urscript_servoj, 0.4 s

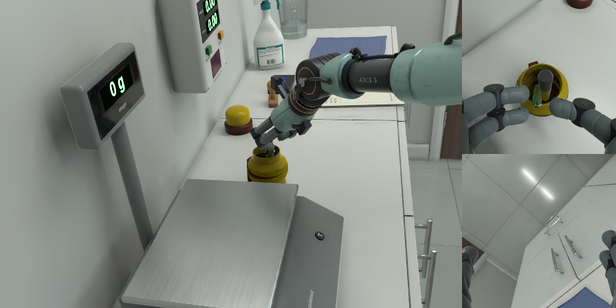R joints 57 0 58 0 -116 -90, 657 -236 204, 0 0 -100, 0 100 0, 126, tips 0 -75 146, 12 74 147, -12 74 147. L joints -15 80 88 75 -36 89, 533 613 139, 62 7 -78, 1 -100 -9, 18, tips 0 18 130, 12 -17 131, -12 -17 131. Torso joints 808. Camera -214 1089 653, 77 -38 -52, -51 -85 -12
servoj([1.0024, 0.0003, 1.0152, -0.0006, -2.0170, -1.5711]) # right
rq_move(0) # right
set_thumb([0.000, -0.075, 0.146]) # right
set_index([0.012, 0.074, 0.147]) # right
set_middle([-0.012, 0.074, 0.147]) # right
servoj([-0.2670, 1.3894, 1.5321, 1.3170, -0.6211, 1.5601]) # left
rq_move(218) # left
set_thumb([0.000, 0.018, 0.130]) # left
set_index([0.012, -0.017, 0.131]) # left
set_middle([-0.012, -0.017, 0.131]) # left
set_torso([0.808])

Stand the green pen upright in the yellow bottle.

servoj([-0.2745, 1.3669, 1.4926, 1.4135, -0.5778, 1.6904]) # left
rq_move(219) # left
